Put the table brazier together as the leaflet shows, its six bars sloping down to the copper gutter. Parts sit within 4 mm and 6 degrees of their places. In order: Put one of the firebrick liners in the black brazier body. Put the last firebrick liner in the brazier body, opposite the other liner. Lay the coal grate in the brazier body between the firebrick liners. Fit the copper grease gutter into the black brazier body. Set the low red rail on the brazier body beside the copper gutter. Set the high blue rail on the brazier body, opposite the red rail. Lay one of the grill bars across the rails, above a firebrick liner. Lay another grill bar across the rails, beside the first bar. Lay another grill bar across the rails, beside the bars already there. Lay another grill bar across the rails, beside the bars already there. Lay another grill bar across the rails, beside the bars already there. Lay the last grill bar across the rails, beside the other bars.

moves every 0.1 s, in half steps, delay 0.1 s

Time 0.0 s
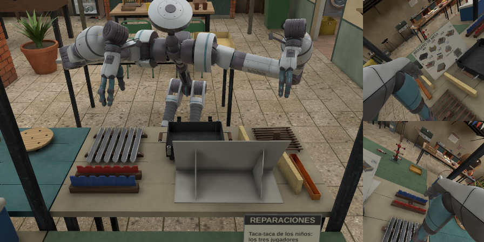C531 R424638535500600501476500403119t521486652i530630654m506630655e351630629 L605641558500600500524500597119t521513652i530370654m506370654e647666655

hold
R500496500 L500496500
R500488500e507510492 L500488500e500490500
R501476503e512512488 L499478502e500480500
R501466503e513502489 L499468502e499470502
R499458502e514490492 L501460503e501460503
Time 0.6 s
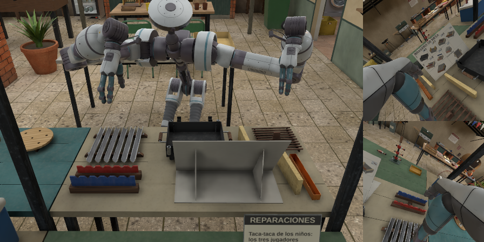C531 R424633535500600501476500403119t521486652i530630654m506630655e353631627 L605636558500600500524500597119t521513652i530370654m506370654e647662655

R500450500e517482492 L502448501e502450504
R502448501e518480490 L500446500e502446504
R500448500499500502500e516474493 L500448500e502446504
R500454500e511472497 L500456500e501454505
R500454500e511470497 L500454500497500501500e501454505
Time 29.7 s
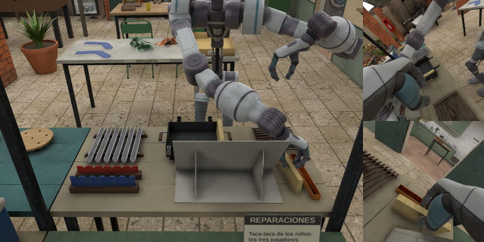C531 R605701498500600500599500511023t522536653i530580655m506580654e511628576 L604630563499600500600501499030t521467653i530417655m506417655e702622631

Rt500504500i500494500m500496500
Rt500499500i500494500m500496500
Ri500499499m500495500
Rt500506498i500495498m500499499
Rt502521494i500488496m500497498
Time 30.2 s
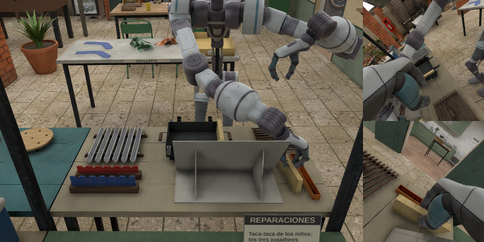C531 R605701498500600500599500511018t521536653i530575655m506575655e511628576 L604630563499600500600501499030t521467653i530417655m506417655e702622631

Rt503533489i499480493m500493497
R500492500t504535487i499476491m500490496
R501474503
R500452512i500475490m501489495e461480488
R498432529e434474486
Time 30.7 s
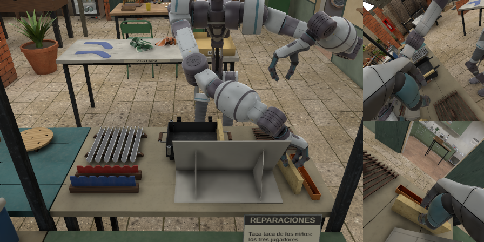C531 R605698498500600500599500511014t521541653i529574655m505576654e507627575 L604630563499600500600501499030t521467653i530417655m506417655e702622631

R491420553498500499500e409478484
R484414577e391480487
R471416590498502499500e381476491
R458424596e379474499
R440428590501502498500e379472506
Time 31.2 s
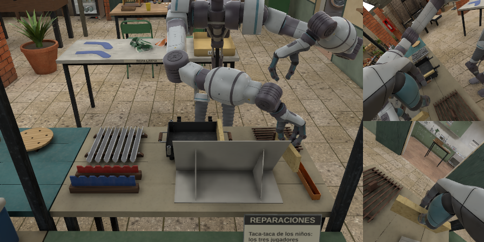C531 R601679515500600498599500510014t521540653i530574655m506576654e479620572 L604630563499600500600501499030t521467653i530417655m506417655e702622631

R423436580501502498500e380474513
R406444567500504500500e377474521
R389452556498504499500e374478531
R376460546498504499500e370482540
R369468538500504500500e374486550
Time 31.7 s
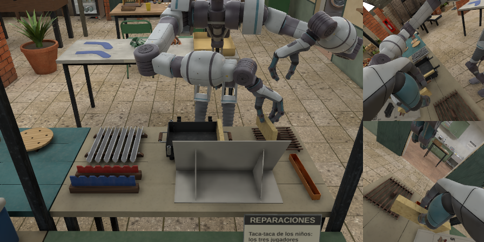C531 R577665534501600495600500507014t521540653i530574655m506576654e446614579 L604630563499600500600501499030t521467653i530417655m506417655e702622631

R367476534500504500500e380490556
R366482528499504502500e382490564
R364490527499504502500e386492571
R365492526497504501500e391494579
R363498525497504501500e397496585
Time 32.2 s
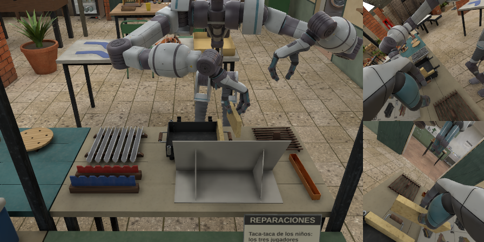C531 R543661542500600493600500503014t521540653i530574655m506576654e415612596 L604630563499600500600501499030t521467653i530417655m506417655e702622631

R363504525499504502500e404496589
R363506525499504502500e411496593
R363510525e416496596
R366514524500502500500t506534486e424496599
R369520523e435496596
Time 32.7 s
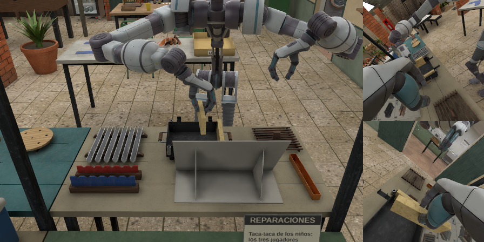C531 R508663549500600491600500500014t521540653i530574655m506576654e392612621 L604630563499600500600501499030t521467653i530417655m506417655e702622631

R380524521e446496589
R398530518501500503500e461500572
R424530513e472498553
R453530509
R474526505
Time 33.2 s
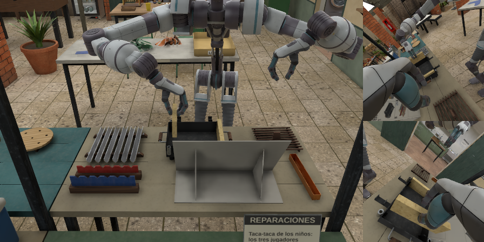C531 R482670553500600491600500500014t521541653i530574655m506576654e382612638 L604630563499600500600501499030t521467653i530417655m506417655e702622631

R490512501
L502500501
hold
hold
hold
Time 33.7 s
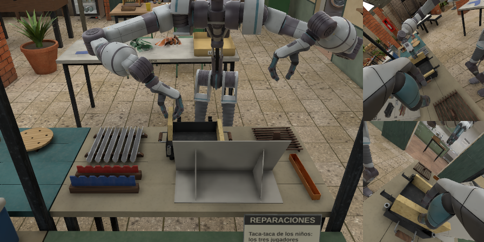C531 R480673554500600491600500500014t522541653i530574655m506576654e382613639 L604630563499600500600501499030t521467653i530417655m506417655e702622631

R499498502498502499500
R496502502499504497500
R496502502498506496500
R496502502498506496500
R498504503
